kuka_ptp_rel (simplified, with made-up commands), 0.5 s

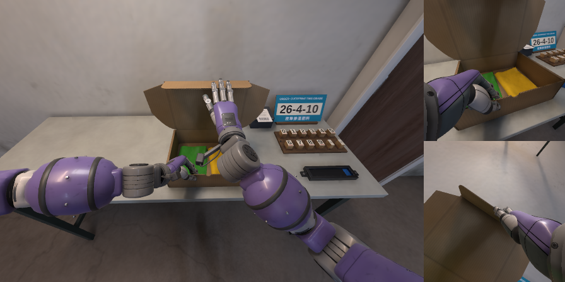R joints 41 18 -45 122 -33 -62 52, 539 -21 1083, 78 7 -63, 62 6 78, 29, tips 55 104 74, 28 144 94, 4 154 101, -17 146 95. L joints 79 54 -99 123 15 -45 110, 422 65 903, 1 -50 -87, -100 -2 0, 0, tips 16 -40 125, 25 -52 126, 7 -53 125, -10 -43 55. Torso joints 492. Base. Head 0 46. Camera 133 0 1385, 70 0 -72, 0 -100 0

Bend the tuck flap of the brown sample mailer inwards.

R: PTP_REL {A1 -3.39, A2 -0.41, A3 0.04, A4 -5.14, A5 -8.87, A6 7.89, A7 6.85}
R: GRIP(28.8)
R: SET_index({index_x -0.7, index_y 0.1, index_z 1.2})
